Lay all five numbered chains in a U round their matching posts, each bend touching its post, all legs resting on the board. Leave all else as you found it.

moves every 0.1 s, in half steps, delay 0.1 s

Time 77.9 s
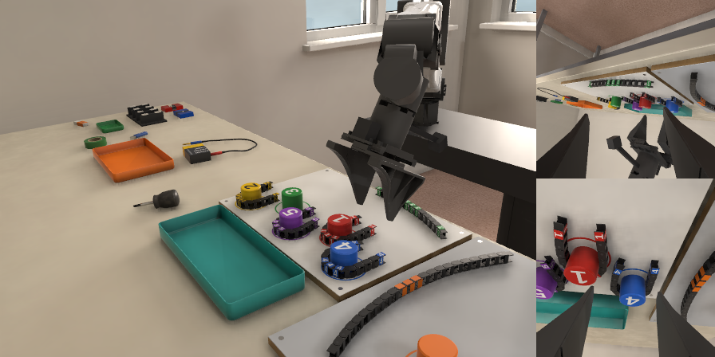C523 R533576408462587470556497417064 L605568418424558529488531406075

R513448475485474511500
R524448490490452515500
R534444504493430517500
R547448516499408519500
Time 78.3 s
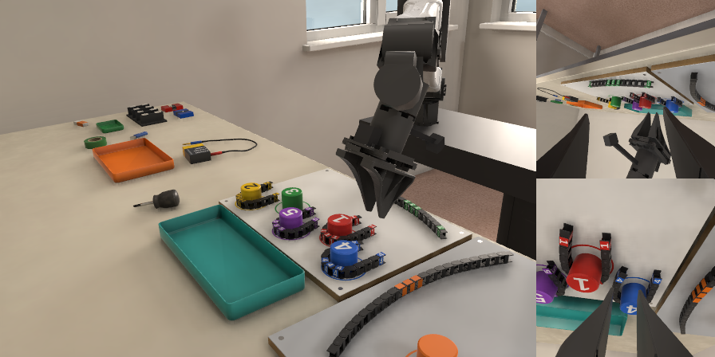C523 R535579411464589471564501423025 L605568418424558529488531406075

R557462527505392521500
R562484536508380523500
R568500545511374522500
R569504548508370523500
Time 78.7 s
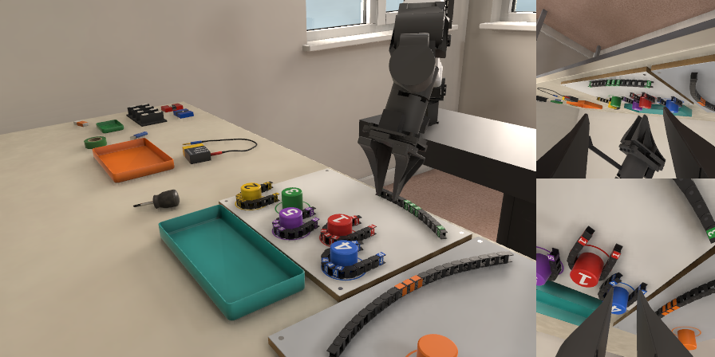C523 R543577419472589464590511458025 L605568418424558529488531406075

R568502545504372522500
R564496535496380519500
R559494527491392516500
R550492513488414511500
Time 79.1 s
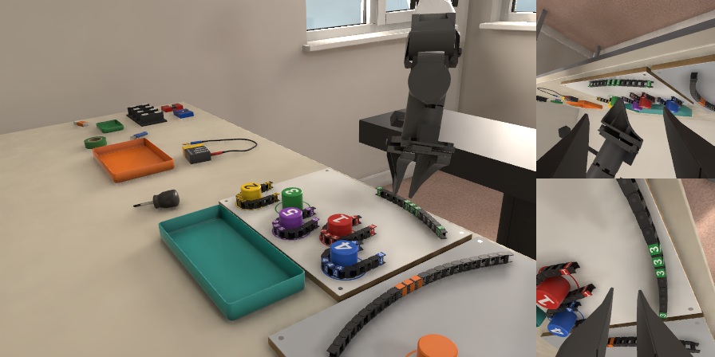C523 R553582432487592464598518511025 L605568418424558529488531406075

R543494505487436505500
R531492495
R521486488487474501500
hold
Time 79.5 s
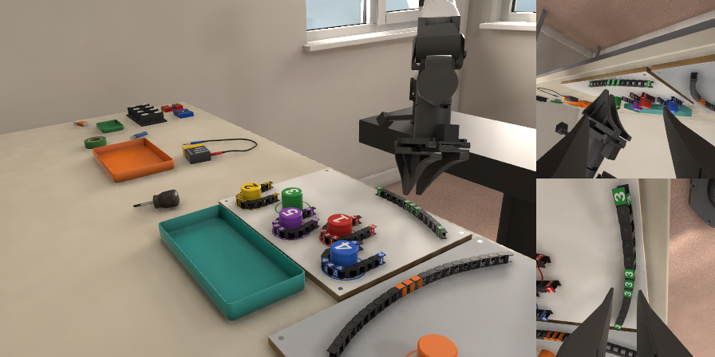C523 R558585436496592462591519537025 L605568418424558529488531406075

hold
R511510491495498497500
R514542498503504492500
R511552491502508494500
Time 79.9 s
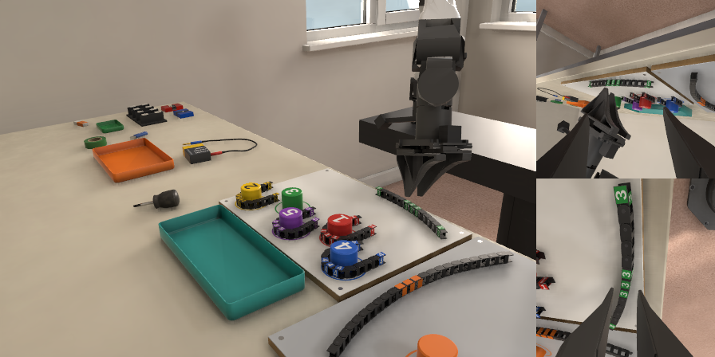C523 R559585436497592461590520540025 L605568418424558529488531406075

R508556481499508494500
R505556482
R506544485
R505530486497502498500
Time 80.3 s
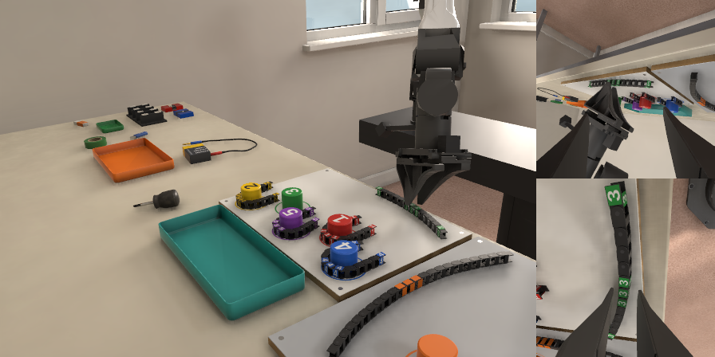C523 R559590435497592462591518537025 L605568418424558529488531406075

hold
hold
hold
R508522499501500498484
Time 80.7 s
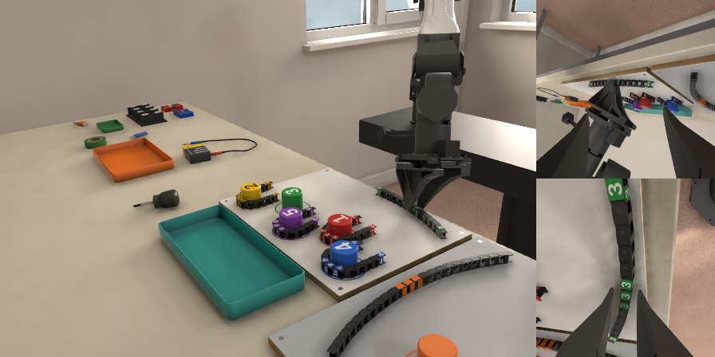C523 R558591434497592460591519537025 L605568418424558529488531406075

hold
hold
R508522499
hold
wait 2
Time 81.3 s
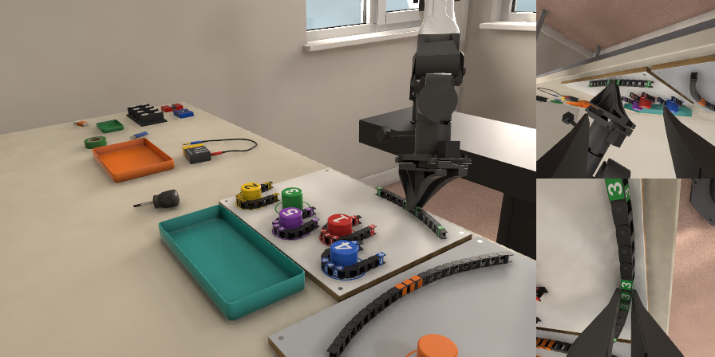C523 R558591433497592460591519536010 L605568418424558529488531406075

hold
hold
R509524501502500497497
hold
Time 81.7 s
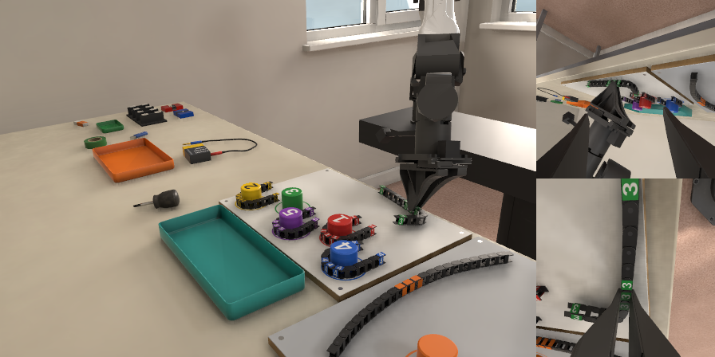C523 R558591433497592460591519537010 L605568418424558529488531406075

hold
R501488496499502502500
R493456495498506503500
R485440507500514503500
R480430522504524501500
R475424532507546497500
R475426539506568495500
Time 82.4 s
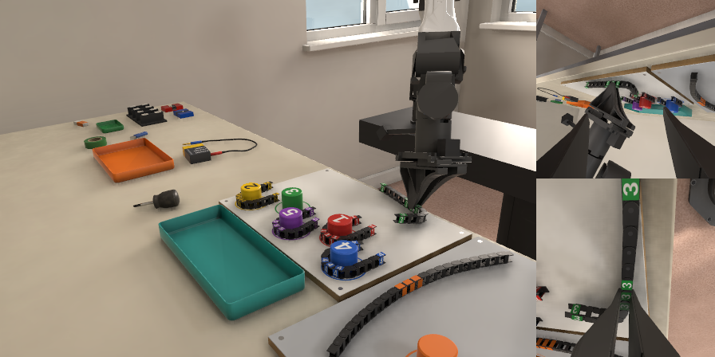C523 R558588435496592462593518533010 L605568418424558529488531406075

R466444545509596491500
R459464552509620487500
R451476553508636486500
R447482551506644487500
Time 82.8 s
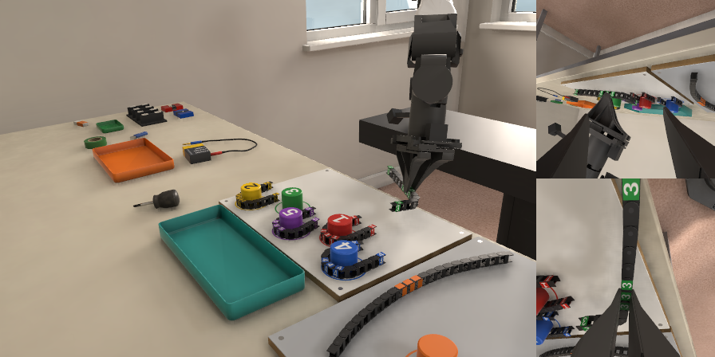C523 R554583439488594468599512498010 L605568418424558529488531406075

R444486546504648488500
R441492542504650488500
R441500539504652488500
R440506541504652488500
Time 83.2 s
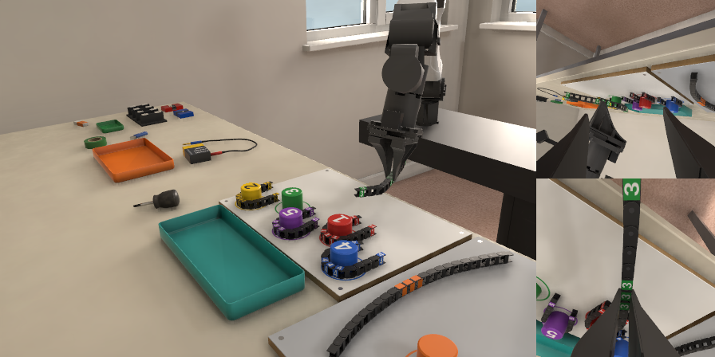C523 R547579443478595476584506446010 L605568418424558529488531406075

R437506541502652490500
R437504541501652491500
R436502536502650494500
R434502532502650494500
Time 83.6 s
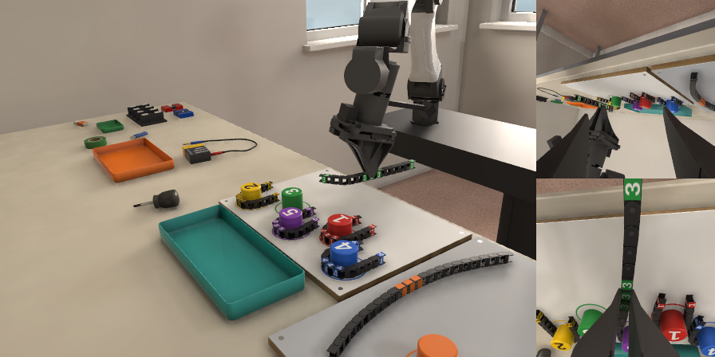C523 R538579448474596491532500405010 L605568418424558529488531406075

R433504529501650496500
R433506529502650497500
R431508525500644500500
R428508516498632503500
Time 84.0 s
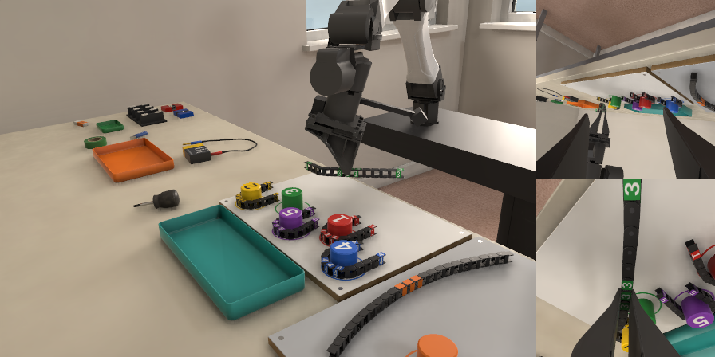C523 R527578450476597506460496408010 L605568418424558529488531406075

R424508508494608508500
R420508503492582511500
R420508500491554516500
R420508500495530518500
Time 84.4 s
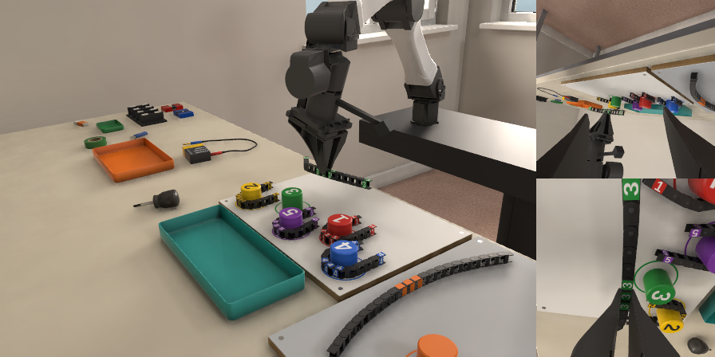C523 R518577450478597511425491435010 L605568418424558529488531406075

R420510496495516521500
R415510485494508523500
R410510476490504525500
R406508471490504525500
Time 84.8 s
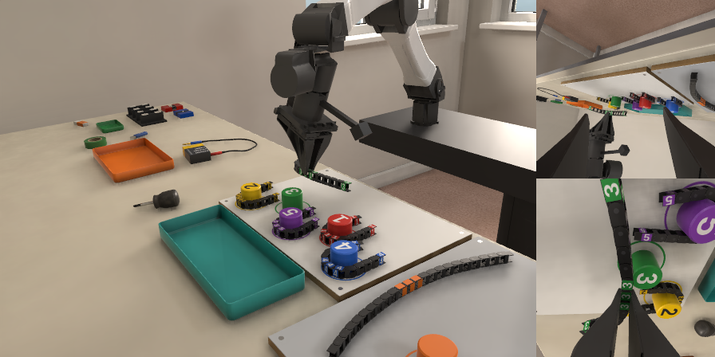C523 R508577450473596511418483445010 L605568418424558529488531406075

R407506469490502525500
R413506471490500525500
R427508476493500520500
R444510483496500517500
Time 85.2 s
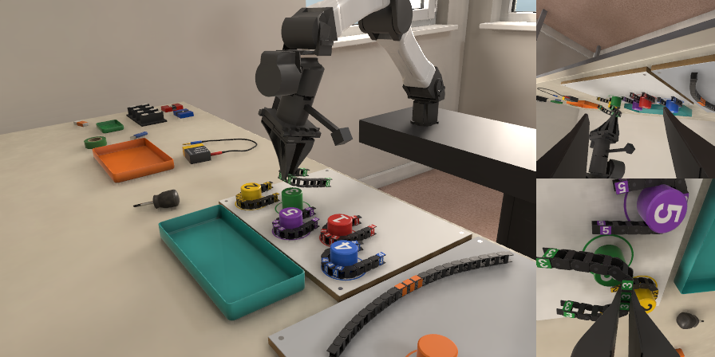C523 R498577446465593506419473447010 L605568418424558529488531406075

R456512486
hold
hold
hold
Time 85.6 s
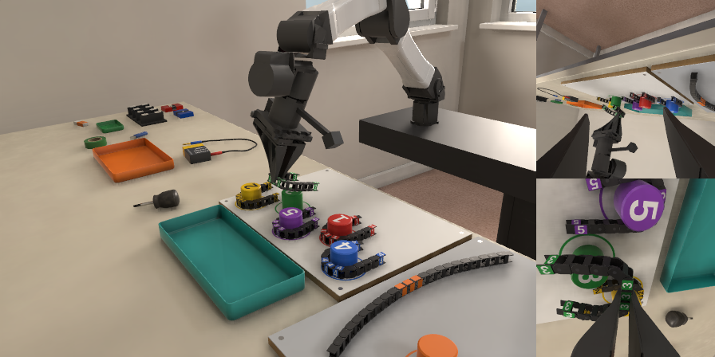C523 R495577444462592504420470448010 L605568418424558529488531406075

R492518504504498498500
R505530511508498489500
R508542510510498482500
R509552509513498478500
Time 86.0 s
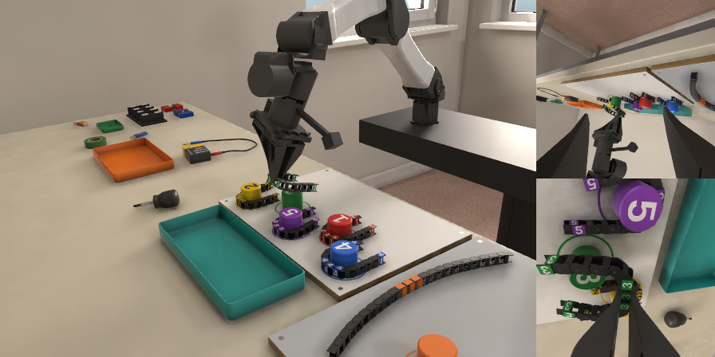C523 R495578444462593505420470447010 L605568418424558529488531406075

R510562510514500473500
R512566511514502473500
R515566513514506473500
R519562515513508475500
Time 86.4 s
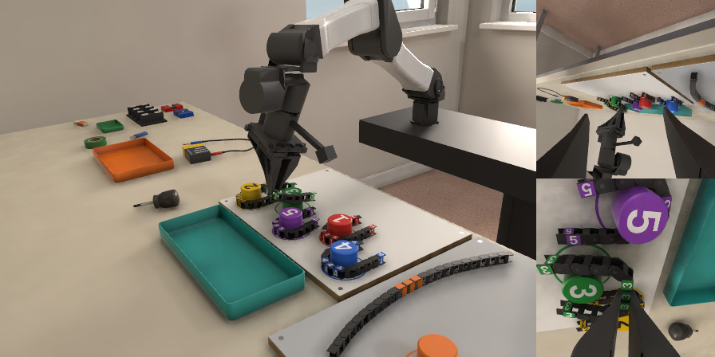C523 R493583443467594507419476447010 L605568418424558529488531406075

R517554514510508478500
R516548516
R512536514
hold
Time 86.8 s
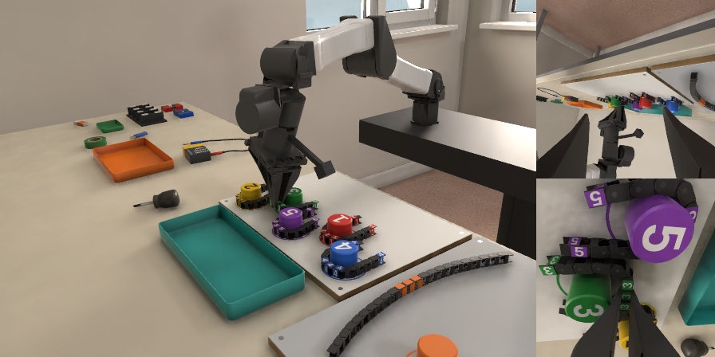C523 R494588443473596511417482447010 L605568418424558529488531406075

hold
R508524510504504491509
hold
hold
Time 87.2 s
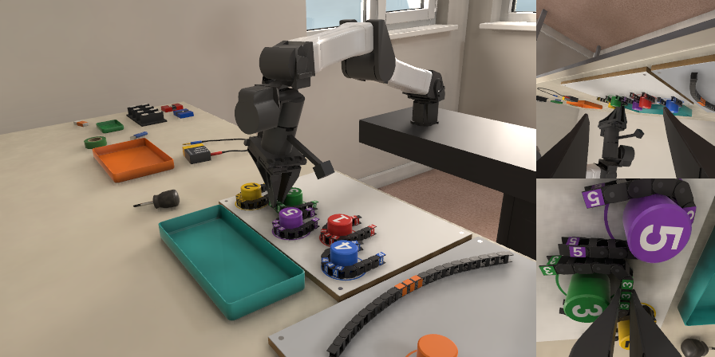C523 R494589443473596512416483448019 L605568418424558529488531406075

hold
R511524508
hold
hold
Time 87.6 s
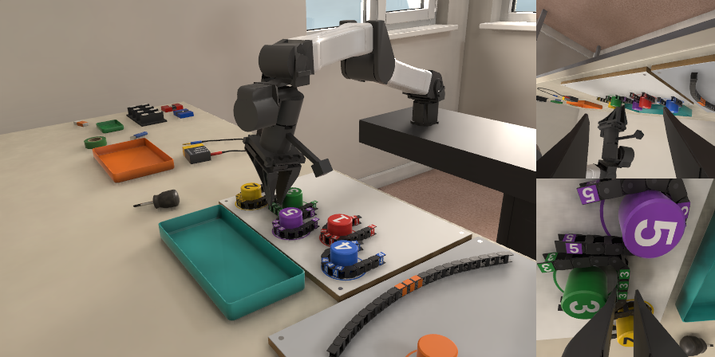C523 R494589443474596512416484448019 L605568418424558529488531406075

R493474495491500503500
R480432486479494512500
R485418490474488513500
R491410489472476512500
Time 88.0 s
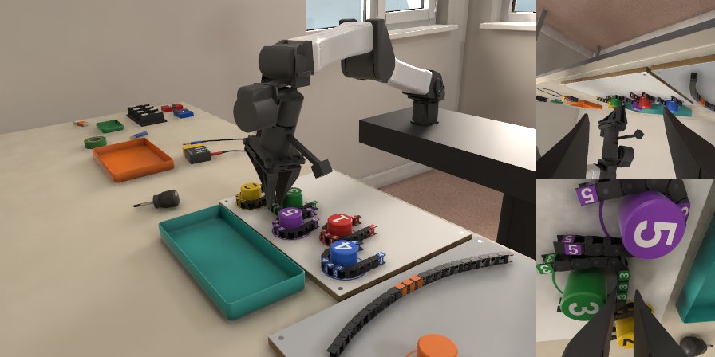C523 R495590445475596512417485447019 L605568418424558529488531406075

R486420485473456511500
R482450480480432511500
R477490481490404510500
R480520486502382511500
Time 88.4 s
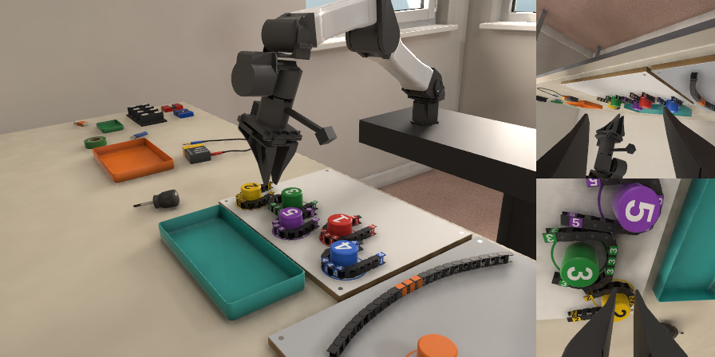C523 R493581444470595499430477432019 L605568418424558529488531406075

R484524489511366515500
R489526485516358519500
R498536482525354520500
R494532474527354524500
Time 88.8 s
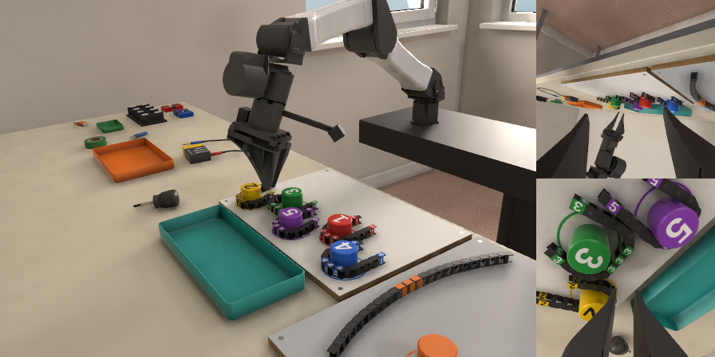C523 R492581443467594487480480404019 L605568418424558529488531406075

R479522471525360530500
R475518470524368532500
R486518468519388528500
R496520468515410520500
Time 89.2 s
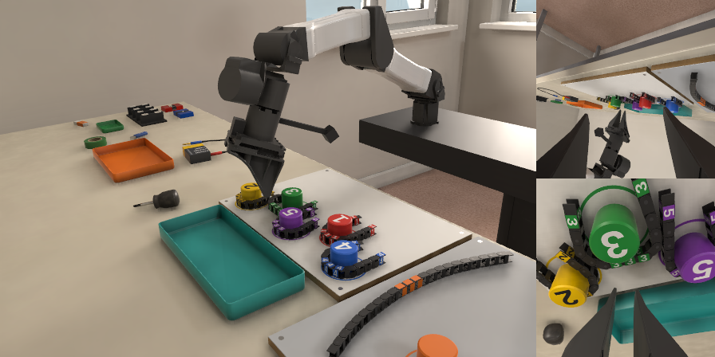C523 R489582441465591478538492408019 L605568418424558529488531406075

R499518470508436513500
R499516473
hold
hold
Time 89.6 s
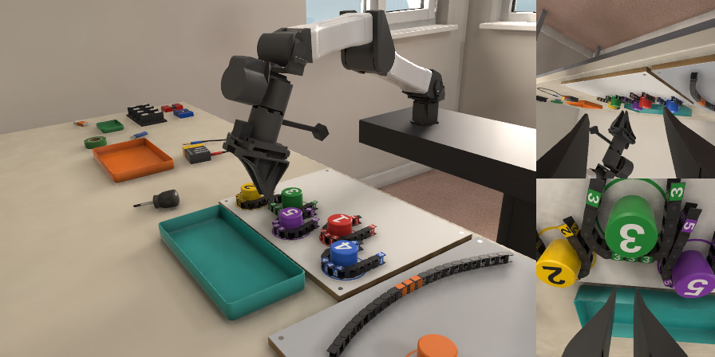C523 R489582439466590474558499418019 L605568418424558529488531406075

R502492480492492504533
R504476476487496505500
R504488476
R503494475
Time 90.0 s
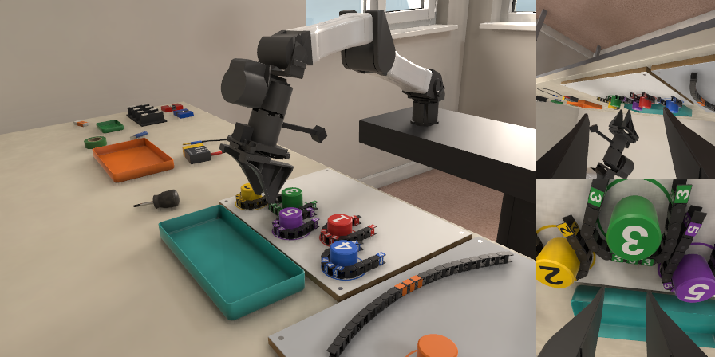C523 R490586440468591476560499420052 L605568418424558529488531406075

R494486467480498511500
R494484464479498512500
R506484470481502509500
R523480482483504503500
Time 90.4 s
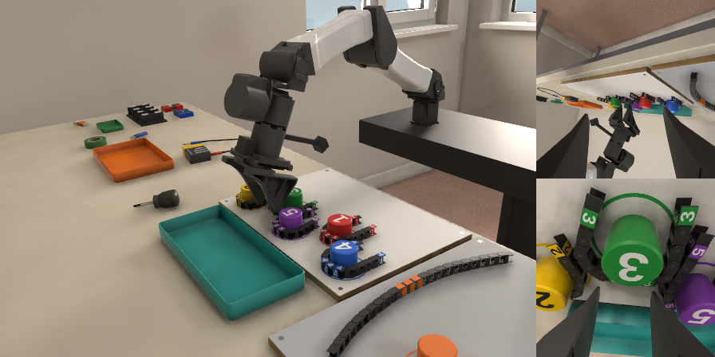C523 R491591440467591474560499420052 L605568418424558529488531406075

R535476492486504500500
R542474500488504499500
R539472500
R529470493490500500500
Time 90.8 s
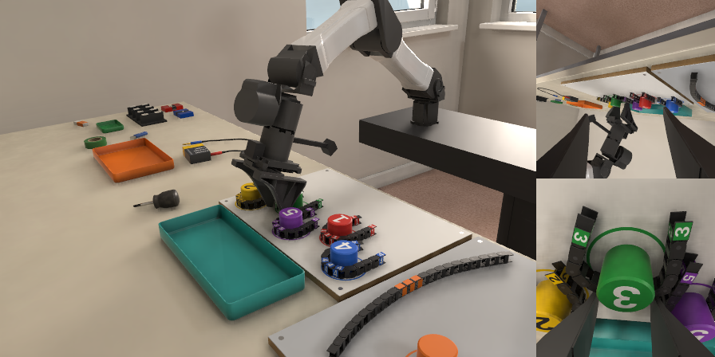C523 R496591443468591475558497418052 L605568418424558529488531406075

R519468487
hold
hold
R512472494493502500514
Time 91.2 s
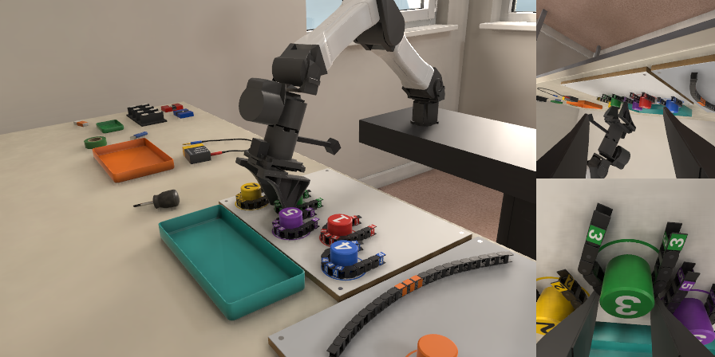C523 R496591444468591474558498418052 L605568418424558529488531406075

R509472504497504500500
R507468505497504505500
R504464501494504508500
R512466501494506508500
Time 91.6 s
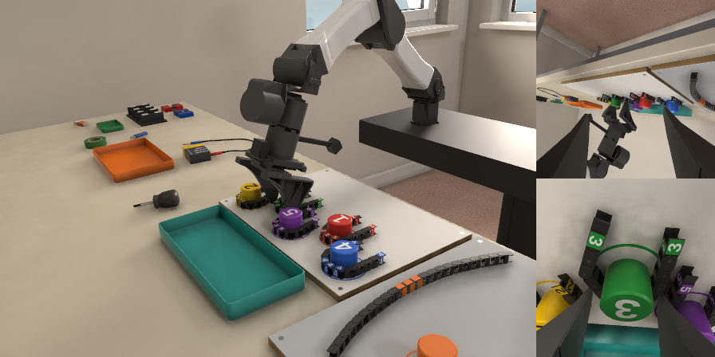C523 R498592445468592476557498418066 L605568418424558529488531406075

R516470501
R524472504
R529468511495504511500
R541460521498504506500
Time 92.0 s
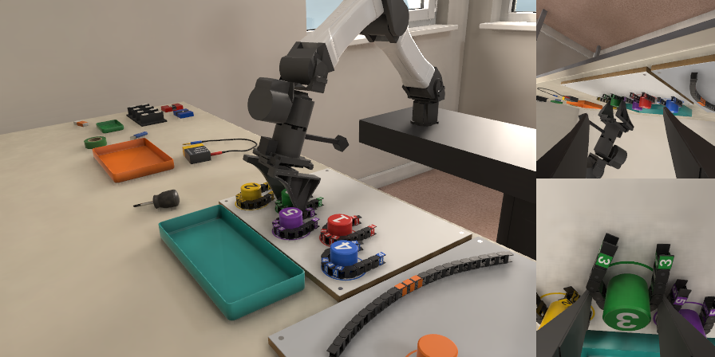C523 R502592448469592476556498417066 L605568418424558529488531406075

R548448529502502504500
R550426533503502502500
R548406533
R541404531
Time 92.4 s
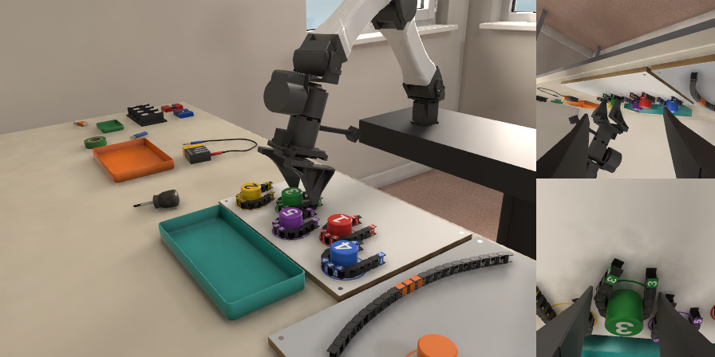C523 R509586452469592477556498417066 L605568418424558529488531406075

R537416531503504502500
R531442526506504499500
hold
hold
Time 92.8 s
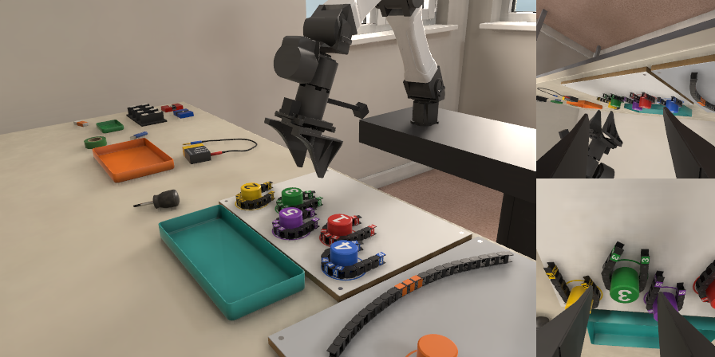C523 R512577454468592476556498417066 L605568418424558529488531406075

hold
R497496498496502509460
R479500481487500522460
R469502471478500536460
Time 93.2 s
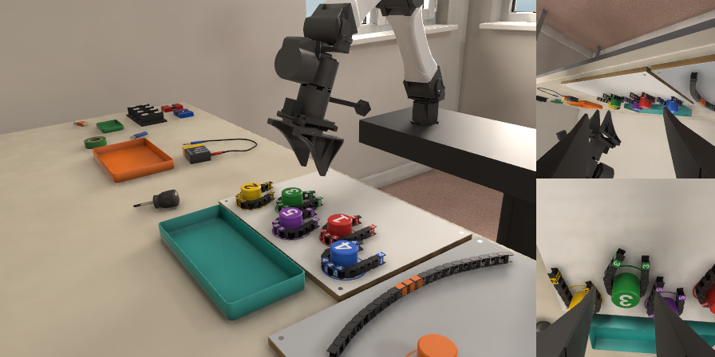C523 R513578455469592477556498417038 L605568418424558529488531406075

R461496461471498545472
R466490464472496547500
R473486472476496542500
R477478477
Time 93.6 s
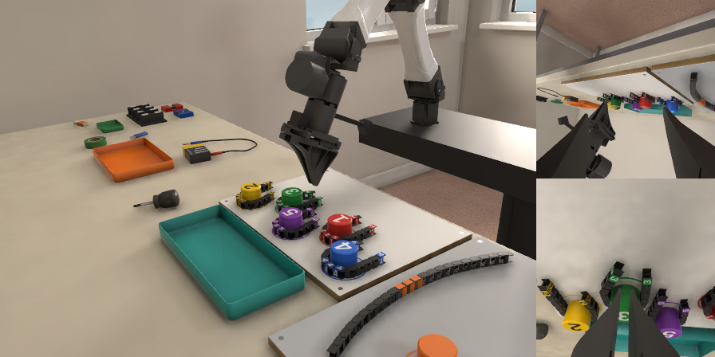C523 R513584454459586471557499418009 L605568418424558529488531406075

hold
hold
hold
R487500498500500510500
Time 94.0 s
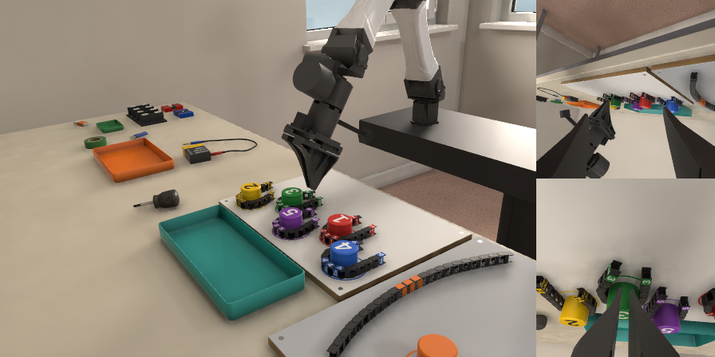C523 R511585453455583468557499418009 L605568418424558529488531406075

R491530509508500503500
R483534507505502506500
R476534500501502508500
R475542497500502510500
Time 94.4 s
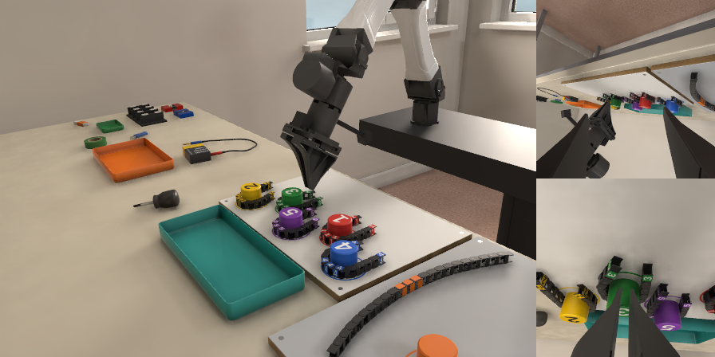C523 R510585453453582468557500418009 L605568418424558529488531406075

R481550496501502508500
R487550501
R494548505505500503500
hold
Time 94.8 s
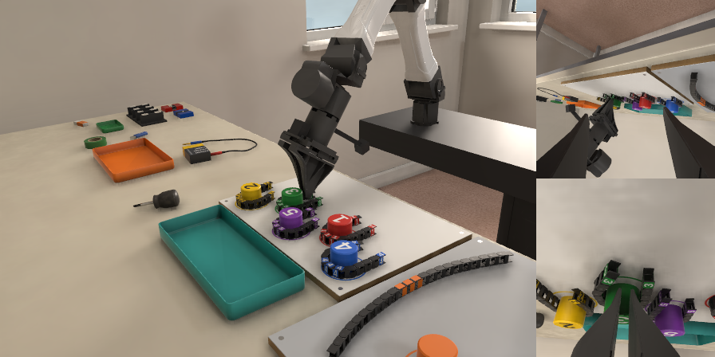C523 R508589451451581467556500417009 L605568418424558529488531406075

hold
hold
hold
R497492498497502505519
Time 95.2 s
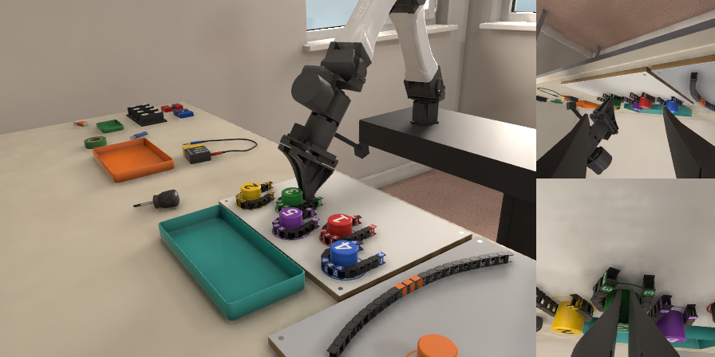C523 R508590451451581467556500417009 L605568418424558529488531406075

R499468492490502510500
R508470496490504508500
R517478504491504506500
R526480511493504503500
